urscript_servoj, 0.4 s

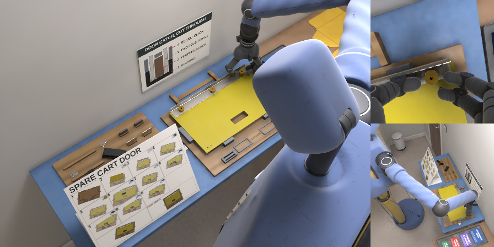R joints 88 77 -120 89 -58 0 -134, 583 -743 34, -1 0 -100, -56 -83 1, 33, tips 0 -31 159, 15 28 161, -15 21 158. Torso joints 910. Base. Camera 17 407 1402, 36 -46 -81, -79 -62 1
servoj([1.5302, 1.3450, -2.1021, 1.5550, -1.0108, -0.0071, -2.3351])
rq_move(200)
set_thumb([0.000, -0.031, 0.159])
set_index([0.015, 0.028, 0.161])
set_middle([-0.015, 0.021, 0.158])
set_torso([0.910])
set_base([0.000, 0.000, 0.0000])

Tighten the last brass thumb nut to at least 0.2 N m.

servoj([1.5344, 1.3479, -2.0996, 1.5582, -1.0173, -0.0077, -2.3349])
rq_move(203)
set_thumb([0.000, -0.027, 0.159])
set_index([0.015, 0.026, 0.160])
set_middle([-0.015, 0.026, 0.160])
set_base([0.000, 0.000, 0.0002])
